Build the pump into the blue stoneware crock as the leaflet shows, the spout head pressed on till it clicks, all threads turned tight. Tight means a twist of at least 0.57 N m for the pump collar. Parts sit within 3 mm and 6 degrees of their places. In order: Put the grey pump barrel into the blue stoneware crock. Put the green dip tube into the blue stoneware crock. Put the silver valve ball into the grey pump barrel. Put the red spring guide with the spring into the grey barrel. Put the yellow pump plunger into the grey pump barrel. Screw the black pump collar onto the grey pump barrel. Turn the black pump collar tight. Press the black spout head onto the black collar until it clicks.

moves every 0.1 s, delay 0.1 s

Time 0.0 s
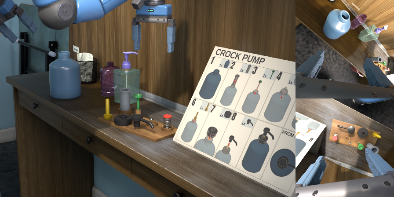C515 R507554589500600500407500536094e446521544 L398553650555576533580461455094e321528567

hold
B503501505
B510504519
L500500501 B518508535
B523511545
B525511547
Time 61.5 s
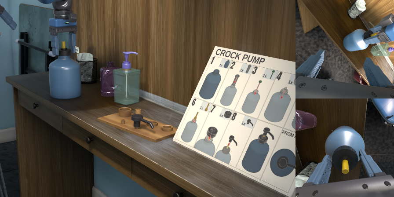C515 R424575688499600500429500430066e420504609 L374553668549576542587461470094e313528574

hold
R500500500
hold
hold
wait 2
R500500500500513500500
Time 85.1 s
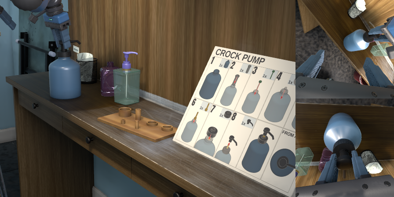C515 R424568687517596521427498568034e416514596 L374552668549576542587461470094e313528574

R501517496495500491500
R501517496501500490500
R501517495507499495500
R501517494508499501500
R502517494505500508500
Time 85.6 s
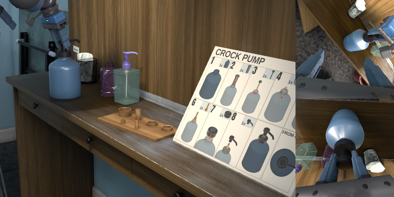C515 R424568687528593523427505568034e413515595 L374552668549576542587461469094e313528574

R503518494499500511500
R502518495492500511500
R502518496487500506500
R501518496486500499500
R501517496489500494500
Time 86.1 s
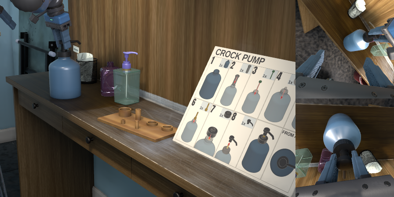C515 R425568687515596522427496568034e416514595 L374552668549576542587461470094e313528574

R501516496495500490500
R501517496501500490500
R501517495507500495500
R502517494508499501500
R503517494505499508500
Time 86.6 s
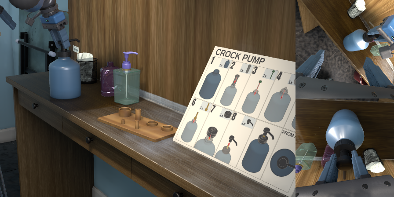C515 R424568687528593523427505569034e413515595 L374552668549576542587461469094e313528574

R503517495499500510500
R503518496492500507500
R502517496490500502500
R502517496493500497500
R501516496496500496500
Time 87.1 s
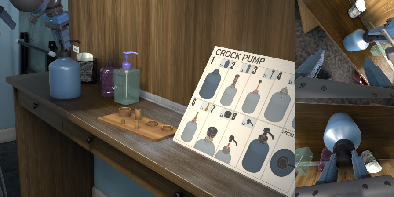C515 R424568687518596523427497568034e416515594 L374552668549576542587461470094e313528574

hold
hold
hold
hold
R502512497
R501507498497500502500
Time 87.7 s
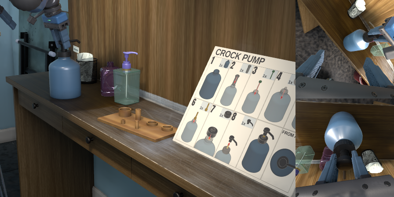C515 R424568687521595522427501568034e415515595 L374552668549576542587461470094e313528574

R501498499
R500489500498500502500
R499485500
R499486500
R499489500
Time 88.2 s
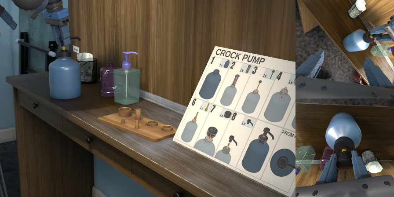C515 R425565687518596519427501568034e415514596 L375553669549576542587461470094e313528574

R500493500
R500496501
hold
hold
hold
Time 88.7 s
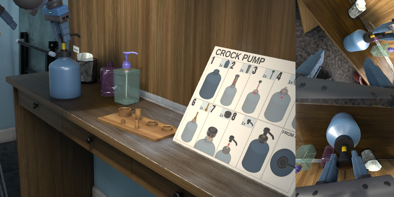C515 R424562688518597518427501568034e415513597 L375553669549577542587461470094e313528574

R500500500
R500503500
R500507499
R500510499500500500522
R500507500
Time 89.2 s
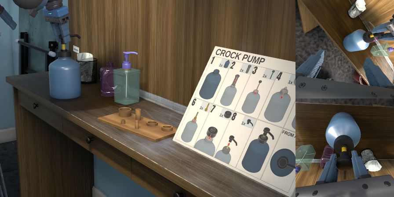C515 R424564688519596519427501568034e415513597 L374552668549576542587461470094e313528574

hold
hold
R500500499
hold
hold
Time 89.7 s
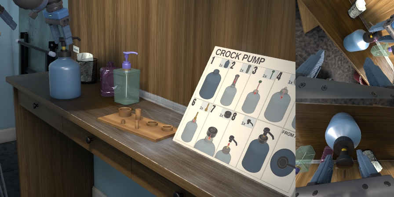C515 R424565688518596519427501568056e415514597 L374552668549576542587461470094e313528574

hold
R500494500
R500486500
R500476499501500500500
R500471496502500500500
R500475490502500500500
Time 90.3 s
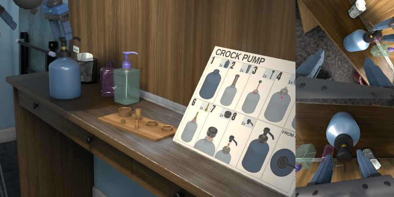C515 R425559688518596520427500568056e415514597 L374553668549576542587461470094e313528574

R500482482503500500500
R499484471504500500500
R499483461504500500500
R500482456505500500500
R500483457505500499500
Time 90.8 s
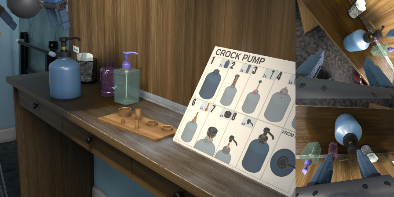C515 R424548675518595526426495568056e415520585 L374553669549576542587461470094e313528574

R500490465503501499500
R500498475502501500500
R500505485502500500500
R500509492
R500507497
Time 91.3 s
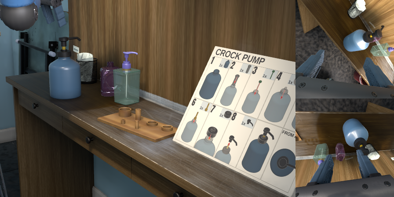C515 R424544658519593533427491567056e416526568 L374552668549576542587461470094e313528574

R500503499
hold
hold
hold
hold
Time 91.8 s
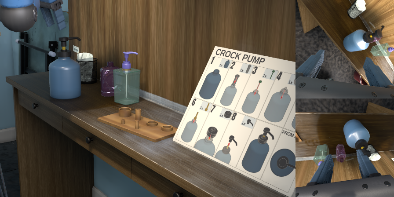C515 R424546657519593533427491567056e416526566 L374553668549576542587461470094e313528574

hold
hold
hold
hold
hold
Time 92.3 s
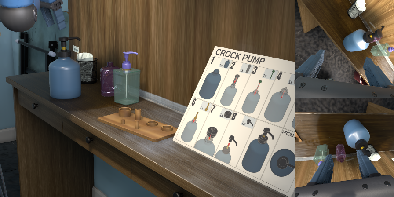C515 R424546657519593533427491567056e416526566 L374553668549576542587461470094e313528574

done
